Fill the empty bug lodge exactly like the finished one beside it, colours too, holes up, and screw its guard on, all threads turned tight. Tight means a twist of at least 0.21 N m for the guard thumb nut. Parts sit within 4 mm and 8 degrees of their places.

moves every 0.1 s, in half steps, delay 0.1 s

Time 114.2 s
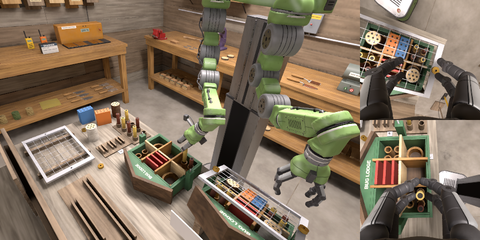C535 R515656426463587534569501572000t518493646i518506646m482516646r482484646e542599482 L596629347500600500590500456069t519543647i518457647m482457647r482543647e596595419

R500524503
R501532501
R501540501
R501536504
R500522503
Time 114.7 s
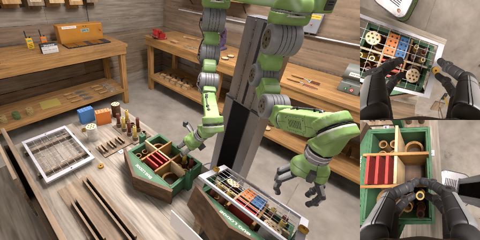C535 R514665426463586534569501572000t518493646i518506646m482516646r482484646e542602482 L596629347500600500590500456069t519543647i518457647m482457647r482543647e596595419

R500510503
hold
hold
hold
hold
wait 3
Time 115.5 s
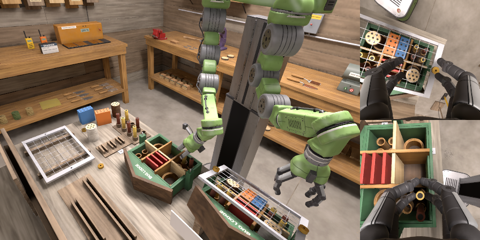C535 R514667426463587534569501572000t518493646i518506646m482516646r482484646e542603482 L596629347500600500590500456069t519543647i518457647m482457647r482543647e596595419

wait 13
Rt500500499i500499500
Rt500495500i500505500m500499499r500501499
Rt500489501i500511501m500503500r500497500
Rt500488501i500513501m500504500r500496500
hold
Rt500497500
hold
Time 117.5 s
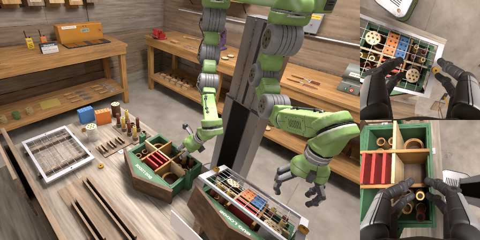C535 R514667426463587534569501572022t518480647i518518647m482520646r482480646e542603482 L596629347500600500590500456069t519543647i518457647m482457647r482543647e596595419

hold
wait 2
R501490501
R501476501
R498454507
R491428514
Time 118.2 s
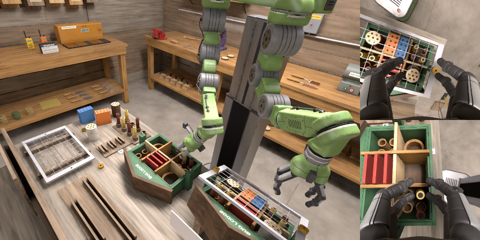C535 R515665426463587534569501572024t518480647i518520647m482520647r482480646e542603482 L596629347500600500590500456069t519543647i518457647m482457647r482543647e596595419

R469430534t500499500i500501500r500499500
R438458566501500501500
R414486590
R404498600
R404500600
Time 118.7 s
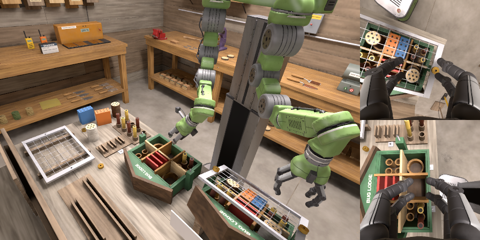C535 R503652438463587533569502573026t518479647i518521647m482520647r482479647e538602493 L597629347500600500590500456069t519543647i518457647m482457647r482543647e596594419

R406500598
R407500597
R408502598503500500500
R407500600
R404500600
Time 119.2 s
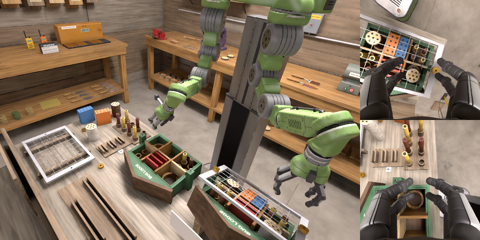C535 R478652463464587533569501573026t518479647i518521647m482520647r482479647e534608511 L596629347500600500590500456069t519543647i518457647m482457647r482543647e596595419

R404500600
R407502600
R414510590
R426524576
R450534555
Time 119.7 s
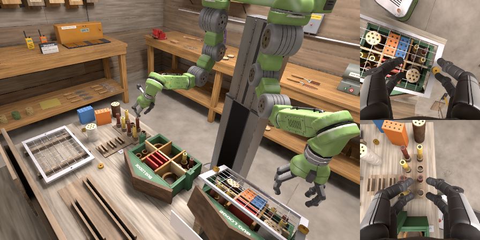C535 R454653488464587534569500573026t518479647i518521647m482520647r482479647e531610519 L596629347500600500590500456069t519543647i518457647m482457647r482543647e596595419

R475538529
R493528510
R500512503
R503504503
hold
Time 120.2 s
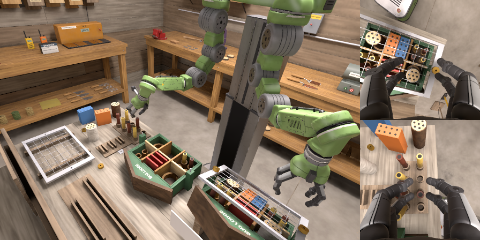C535 R447660495464587534569500573026t518479647i518521647m482520647r482479647e530613521 L596629347500600500590500456069t519543647i518457647m482457647r482543647e596595419

hold
hold
R500512503
R500526503
R501532501
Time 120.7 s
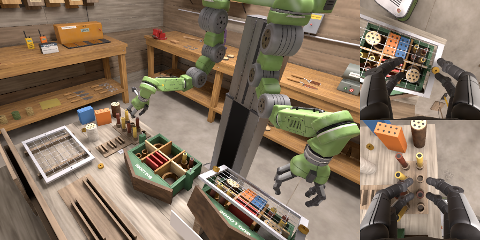C535 R447662495463586534569500573026t518479647i518521647m482520647r482479647e530613521 L596629347500600500590500456069t519543647i518457647m482457647r482543647e596595419

R501530501500502500500
R501520501
hold
hold
Rt500503500i500497500m500497500r500503500
Rt500505500i500495500m500495500r500505500
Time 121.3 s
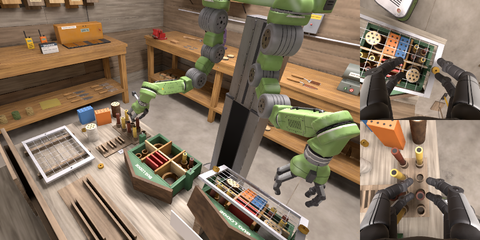C535 R447668495464586535569500572026t518479647i518521647m482520647r482479647e530614521 L596629347500600500590500456069t519543647i518457647m482457647r482543647e596595419

Rt500505500i500495500
Rt500505500i500494500m500495500r500505500
Rt500505500i500494500m500499500r500501500
Rt500505500i500494500
Rt500505500i500494500
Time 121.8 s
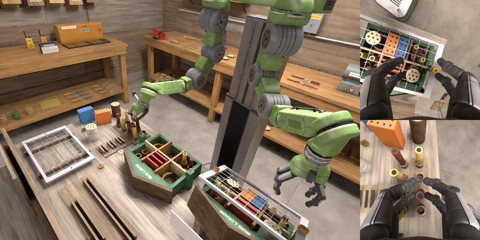C535 R447668495464586535569500572011t518486647i518514647m482517647r482483647e530614521 L596629347500600500590500456069t519543647i518457647m482457647r482543647e596595419

Rt500505500i500494500
Rt500505500i500494500
Rt500505500
Rt500502498i500496497m500494498r500506498
Rt500502498i500495497
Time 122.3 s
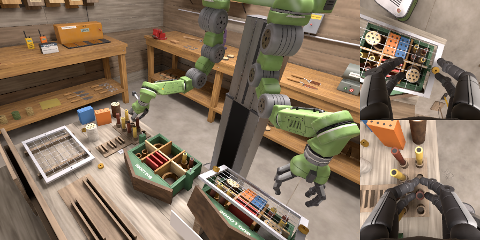C535 R447668495464586535569500572000t518493647i518507648m482517647r482483647e530614521 L596629347500600500590500456069t519543647i518457647m482457647r482543647e596595419

Rm500494498r500506498
Rt500502499
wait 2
R501486504
R503470503500498500500
R501446501
R501426501500496500500
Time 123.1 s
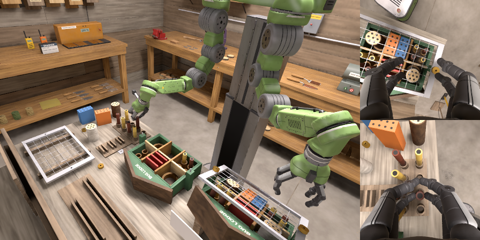C535 R447665495463586535569500572000t518493646i518506646m482516647r482483647e530614521 L596629347500600500590500456069t519543647i518457647m482457647r482543647e596595419

R500408503500494500500
R500398500500492500500
R504400480501490499500
R507414455501490499500
R511444424500490500500
